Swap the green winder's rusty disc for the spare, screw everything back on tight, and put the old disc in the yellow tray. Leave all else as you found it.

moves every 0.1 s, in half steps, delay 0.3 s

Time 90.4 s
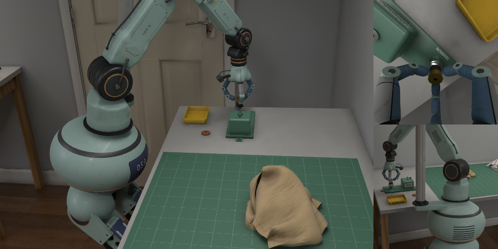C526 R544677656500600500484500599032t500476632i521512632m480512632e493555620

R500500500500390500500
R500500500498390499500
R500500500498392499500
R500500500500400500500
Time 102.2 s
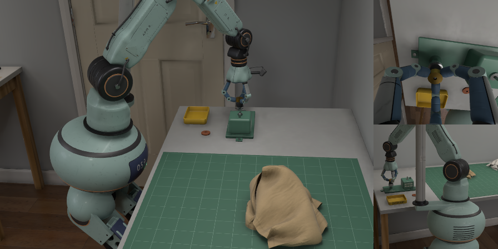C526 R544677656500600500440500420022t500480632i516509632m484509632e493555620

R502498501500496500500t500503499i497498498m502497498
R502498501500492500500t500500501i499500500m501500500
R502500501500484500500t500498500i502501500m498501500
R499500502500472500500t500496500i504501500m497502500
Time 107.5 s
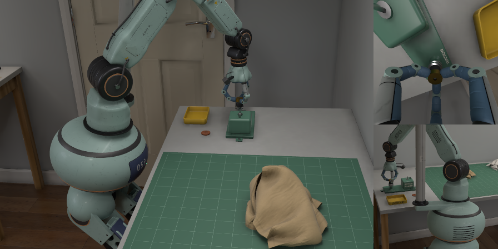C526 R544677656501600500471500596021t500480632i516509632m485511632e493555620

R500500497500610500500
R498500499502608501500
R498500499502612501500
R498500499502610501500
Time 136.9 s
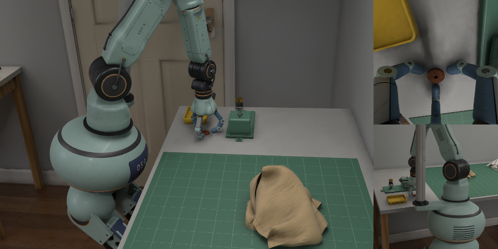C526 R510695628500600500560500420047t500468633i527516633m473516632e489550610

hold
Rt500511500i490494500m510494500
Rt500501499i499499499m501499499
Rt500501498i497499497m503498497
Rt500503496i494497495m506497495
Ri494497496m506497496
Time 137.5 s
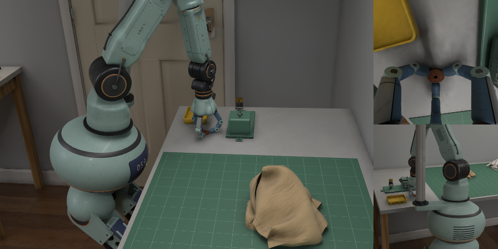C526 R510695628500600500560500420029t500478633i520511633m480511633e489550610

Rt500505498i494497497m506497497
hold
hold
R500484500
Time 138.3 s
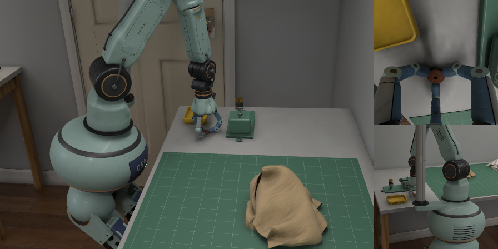C526 R510694628500600500560500420028t500479632i519511631m481511631e488549610

R497486541485444493500
R495498543484440492500
R495500543485438493500
R494500542485440493500
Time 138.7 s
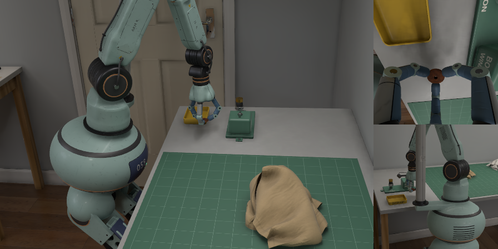C526 R509684632503600495575494434028t500479632i519511631m481511631e479544609

R492500540486440491500
R494498542486438491500
R495498540486440491500
R492500540485440490500
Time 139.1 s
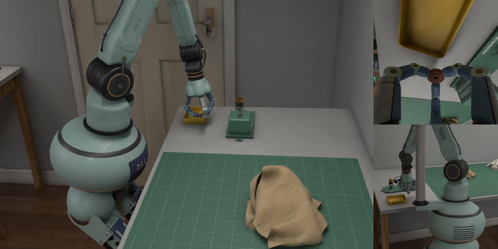C526 R508684641514598487596483476028t500479632i519511631m481511631e478545617

R492500540484442492500
R495498540485440493500
R495500537486440491500
R493500536486442491500
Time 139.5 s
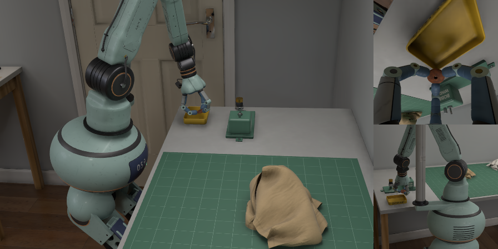C526 R508683650527595485594476524028t500479632i519511631m481511631e476546624

R495502535488450493500
R496514523491464495500
R498522512494482498500
R499516504498494499500
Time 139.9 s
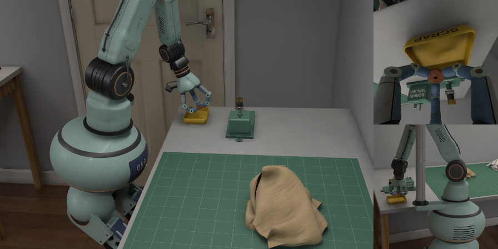C526 R507683659539591490572476565028t500479632i519511631m481511631e474547630

hold
hold
hold
hold
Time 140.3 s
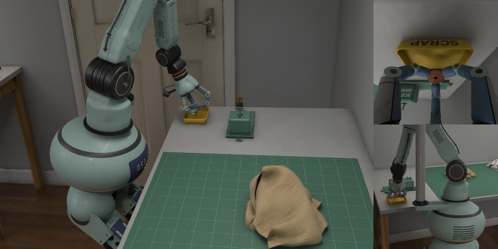C526 R507686662543590493558478578028t500479632i519511631m481511631e475549635

R500504500
R500506500
R500508500
R498510499
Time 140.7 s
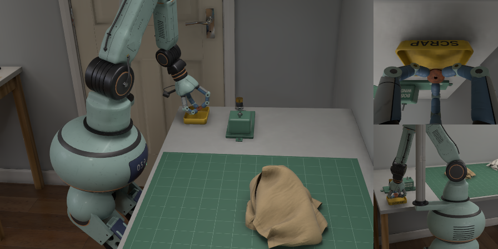C526 R506686662543590493559478578028t500479632i519511631m481511631e475549635

R498512499
R498512499
R500510500
R500510500
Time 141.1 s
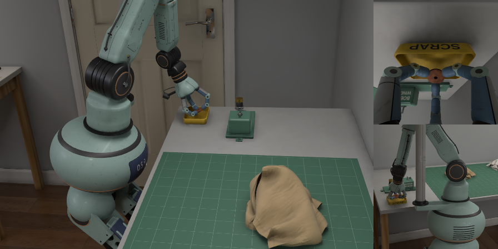C526 R506689662543590493559478578028t500479632i519511631m481511631e476551637

R500510500
R500510500
R500510500
R500510500
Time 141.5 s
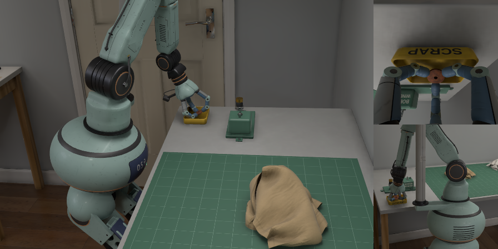C526 R506691662543590493559478578028t500479632i519511631m481511631e477552639

R500506500i494497498m507497497
hold
hold
hold
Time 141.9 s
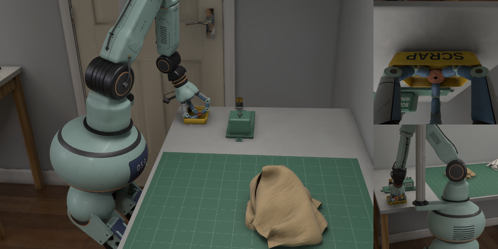C526 R506693662543590493559478578028t500479632i519511631m481511631e478554640

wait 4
Rt500503499i496498499m504498498
Rt500501500i499500500m501499500
Rt500498500i501501500m499501500
Rt500497500i503502500m498502500
Rt500497500
Ri502501500
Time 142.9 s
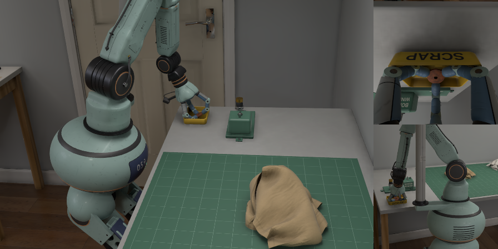C526 R506693662543590493559478578028t500478632i519511632m480512632e478554640

Rm500500499
Rt500498501m500499500
R500496500i502501501
R500486500
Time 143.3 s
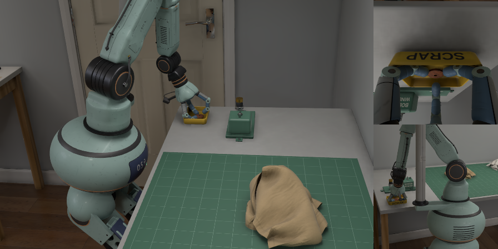C526 R506693662543590493559478578032t500476631i520512632m479513632e478554640

R500470500t500499500
R500446500502500501500m499500500
R500434503504500501500
R499454504
hold
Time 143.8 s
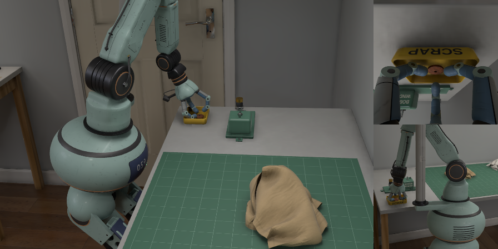C526 R506690662543590493559478578035t500474632i522513632m478512632e477551638

R503498503500500500500
hold
hold
hold
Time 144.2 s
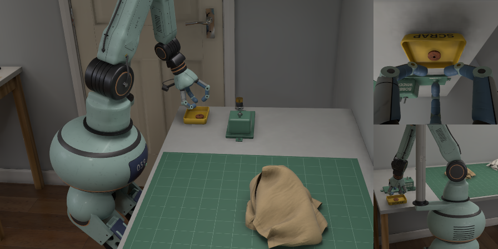C526 R506680663543590495559477578035t500474632i522513632m478513632e472545630

R505496512t500500501m500501501
R514490527
R525480545
R534468562
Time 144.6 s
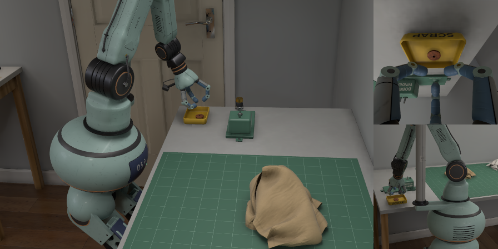C526 R506680663543590495559477578035t500474632i522513632m478513632e472545629

R536456572
R535446574
R533442569501498498500
R528446560
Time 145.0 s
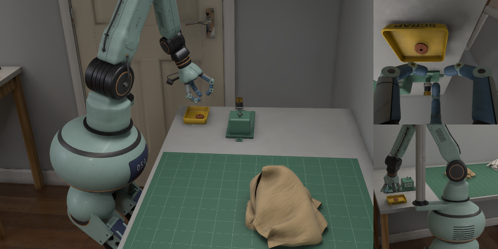C526 R511676672543590495559477578036t500474633i522513632m477514633e472546631

R520458545
R511474527
R507488514
hold
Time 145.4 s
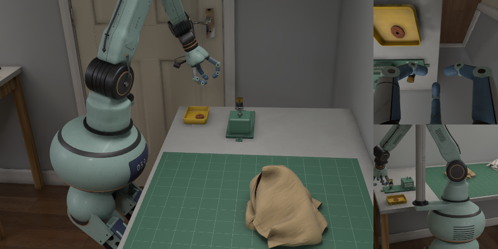C526 R519663687543590495558477578036t500474633i522513632m477514633e471546633

hold
hold
hold
hold
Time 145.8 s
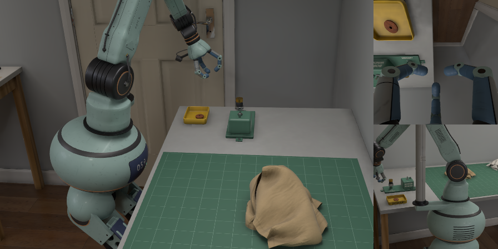C526 R520660691543590495558476578036t500474633i522513632m477514633e470546633

hold
hold
hold
hold
